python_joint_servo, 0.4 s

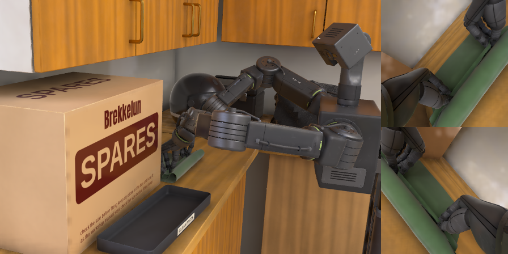R joints 117 28 -124 104 70 -51 77, 568 -74 21, 0 0 -100, 99 15 0, 0, tips 13 32 106, 18 43 106, 3 40 107, -10 39 102, -24 40 92. L joints 103 35 -106 102 66 -58 61, 577 81 21, 0 0 -100, -97 26 0, 0, tips 13 -32 105, 19 -42 105, 2 -39 106, -11 -39 103, -23 -40 92. Torso joints 628. Base. Camera 145 1403 515, 26 -93 -25, -96 -28 4
right.servo_j([2.047, 0.486, -2.164, 1.810, 1.226, -0.884, 1.351])
right.gripper.move(0.000)
right.move_thumb(0.013, 0.032, 0.106)
right.move_index(0.018, 0.043, 0.106)
right.move_middle(0.003, 0.040, 0.107)
right.move_ring(-0.010, 0.039, 0.102)
right.move_little(-0.024, 0.040, 0.092)
left.servo_j([1.804, 0.617, -1.854, 1.779, 1.155, -1.008, 1.072])
left.gripper.move(0.000)
left.move_thumb(0.013, -0.032, 0.105)
left.move_index(0.019, -0.042, 0.105)
left.move_middle(0.002, -0.039, 0.106)
left.move_ring(-0.011, -0.039, 0.103)
left.move_little(-0.023, -0.040, 0.092)
torso.move(0.628)
base.move(0.000, 0.000, 0.000)

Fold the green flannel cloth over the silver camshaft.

right.servo_j([2.086, 0.501, -2.142, 1.819, 1.242, -0.895, 1.330])
right.gripper.move(0.019)
right.move_thumb(0.012, 0.023, 0.104)
right.move_index(0.017, 0.056, 0.105)
right.move_middle(0.004, 0.056, 0.105)
right.move_ring(-0.011, 0.054, 0.102)
right.move_little(-0.024, 0.057, 0.092)
left.servo_j([1.852, 0.615, -1.849, 1.784, 1.169, -1.028, 1.083])
left.gripper.move(0.020)
left.move_thumb(0.013, -0.023, 0.104)
left.move_index(0.018, -0.057, 0.106)
left.move_middle(0.003, -0.056, 0.105)
left.move_ring(-0.011, -0.055, 0.102)
left.move_little(-0.024, -0.056, 0.093)
